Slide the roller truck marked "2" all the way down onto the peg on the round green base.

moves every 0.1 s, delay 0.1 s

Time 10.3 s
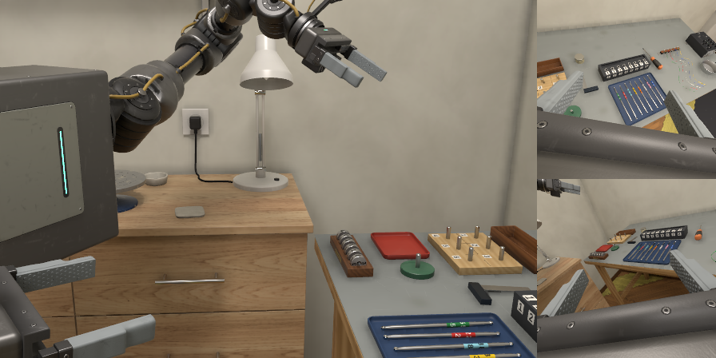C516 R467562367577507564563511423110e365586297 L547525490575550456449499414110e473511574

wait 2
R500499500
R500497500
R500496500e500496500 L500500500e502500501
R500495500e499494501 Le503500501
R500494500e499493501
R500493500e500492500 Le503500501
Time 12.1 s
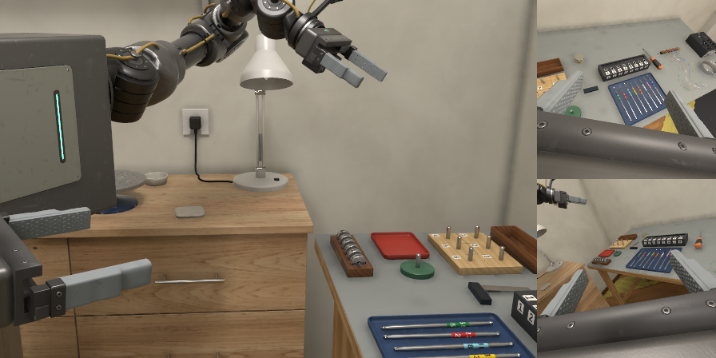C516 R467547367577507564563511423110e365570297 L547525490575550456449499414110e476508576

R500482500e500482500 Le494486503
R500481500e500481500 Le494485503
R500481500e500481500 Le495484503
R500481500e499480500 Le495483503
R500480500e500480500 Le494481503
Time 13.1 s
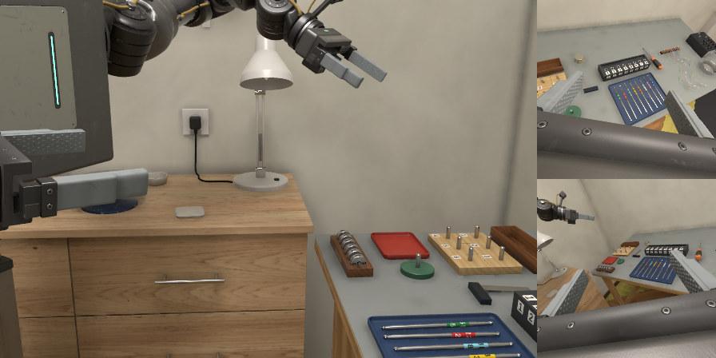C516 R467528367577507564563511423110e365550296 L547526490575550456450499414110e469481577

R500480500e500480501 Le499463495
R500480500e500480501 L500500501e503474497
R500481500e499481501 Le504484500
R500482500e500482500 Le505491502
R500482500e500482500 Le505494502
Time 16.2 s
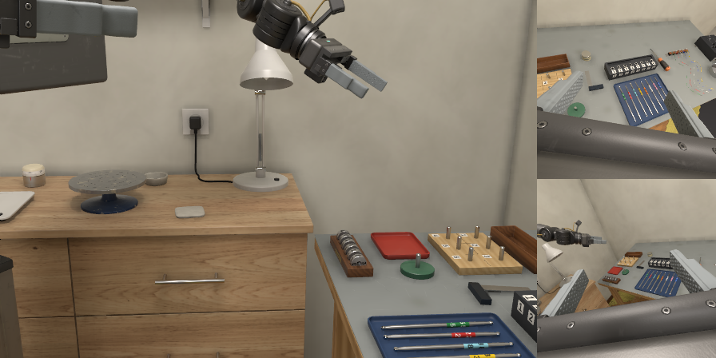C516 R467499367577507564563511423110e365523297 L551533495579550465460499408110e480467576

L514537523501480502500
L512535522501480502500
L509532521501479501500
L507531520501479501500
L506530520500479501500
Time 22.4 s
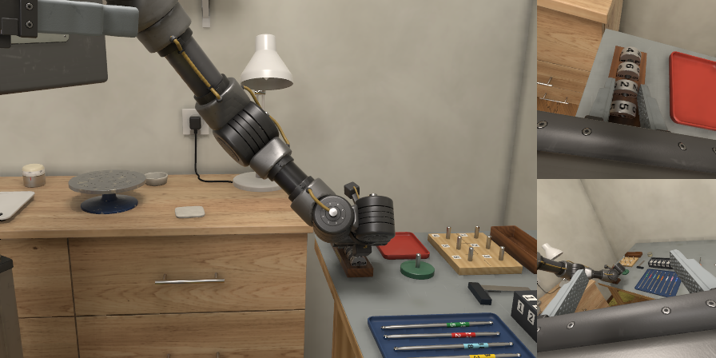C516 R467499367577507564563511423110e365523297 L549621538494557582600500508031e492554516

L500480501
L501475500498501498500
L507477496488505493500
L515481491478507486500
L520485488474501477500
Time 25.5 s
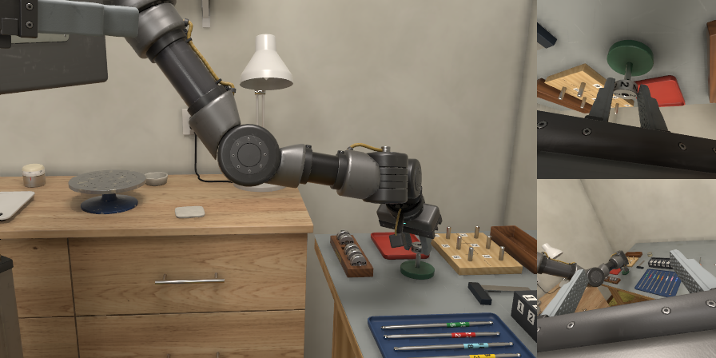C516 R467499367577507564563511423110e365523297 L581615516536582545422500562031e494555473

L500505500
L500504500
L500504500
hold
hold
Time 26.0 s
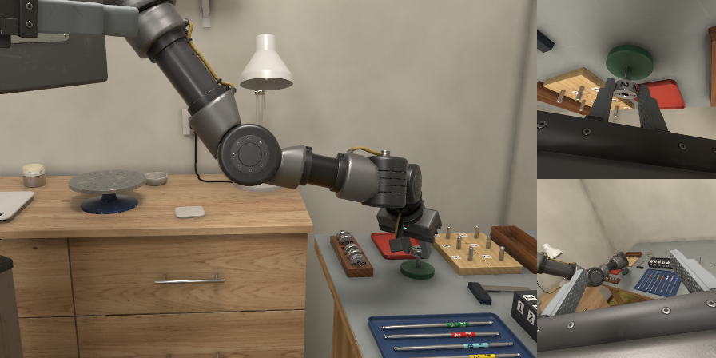C516 R467499367577507564563511423110e365523297 L581617516536582545422500562031e494555473

hold
hold
hold
L500503500
L500507500
L500510500
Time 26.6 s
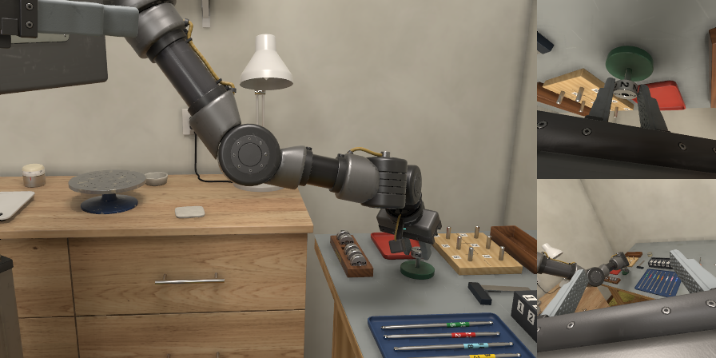C516 R467499367577507564563511423110e365523297 L581618516536582545422500562031e494555474

L500510500
L500510500
L500509500
L499506500
L500504500
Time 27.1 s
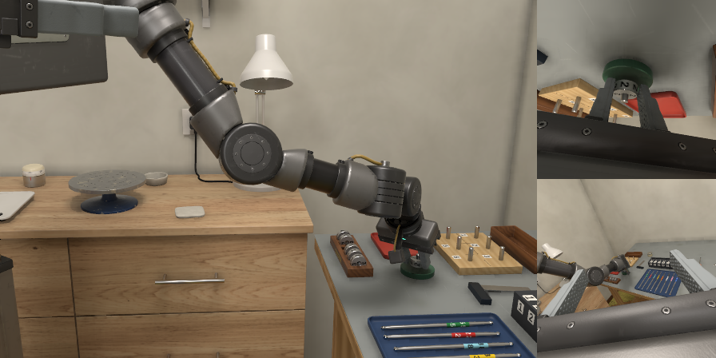C516 R467499367577507564563511423110e365523297 L581623516536582545422500562031e495555474

hold
L500500500
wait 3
L500499500500500500521
hold
hold
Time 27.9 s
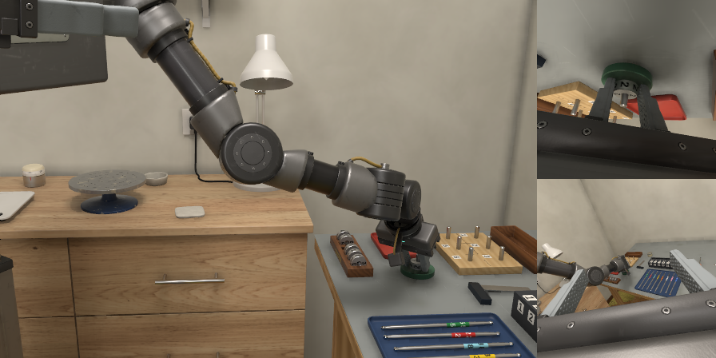C516 R467499367577507564563511423110e365523297 L581623516536582545422500562037e495554474

hold
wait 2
L500499500
L499495500
L499490499
L498481498
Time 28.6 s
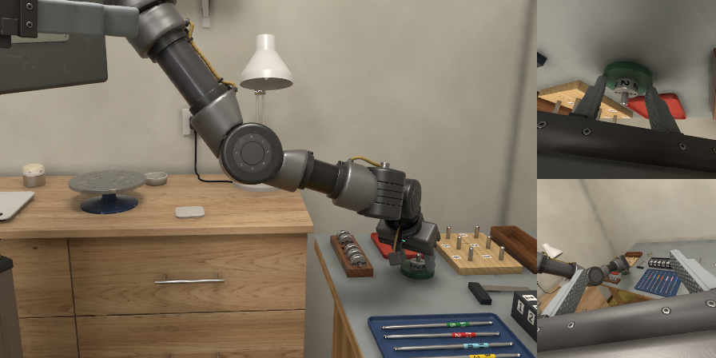C516 R467499367577507564563511423110e365523297 L581622516536582545422500562052e494555474

L496472495
L493465491
L490462488
L489464487
L489470487
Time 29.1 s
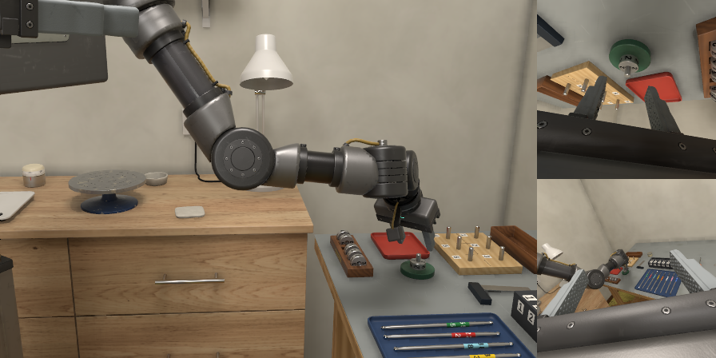C516 R467499367577507564563511423110e365523297 L578606512536582545422501562052e491556469

L492479490
L495487494e502496490
L497495497
hold
L500500500
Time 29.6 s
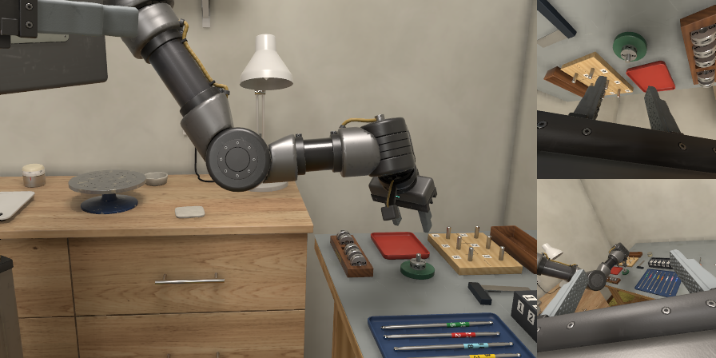C516 R467499367577507564563511423110e365523297 L575598508536582545422500562052e491555465

hold
hold
hold
hold
hold
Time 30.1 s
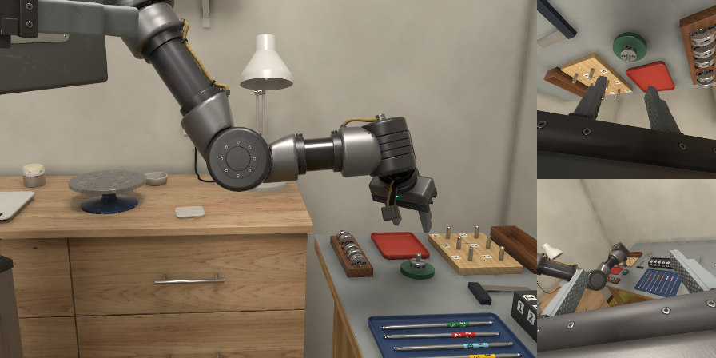C516 R467499367577507564563511423110e365523297 L575598508536582545422500562052e491555465

hold
hold
hold
hold
hold
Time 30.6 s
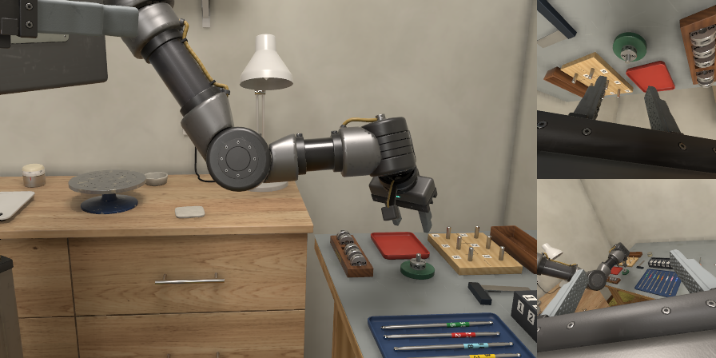C516 R467499367577507564563511423110e365523297 L575598508536582545422500562052e491555465

done
